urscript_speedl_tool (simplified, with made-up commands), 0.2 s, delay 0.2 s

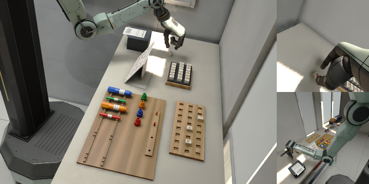R 261 744 1203, 1 100 1, 97 0 -22, 12, tips 19 34 149, 21 77 150, 8 52 90, -13 48 79. Base. Camera 805, 8 67 74, 99 -11 0

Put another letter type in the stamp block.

speedl(in_tool([-0.004, -0.005, 0.008, 0.02, -0.04, 1.40]), a=5)
rq_move(229)
set_thumb([0.000, 0.000, 0.000])
set_index([0.000, 0.000, 0.000])
set_middle([0.000, 0.000, 0.000])
set_ring([0.000, 0.000, 0.000])
set_base([0.000, 0.000, 0.00])
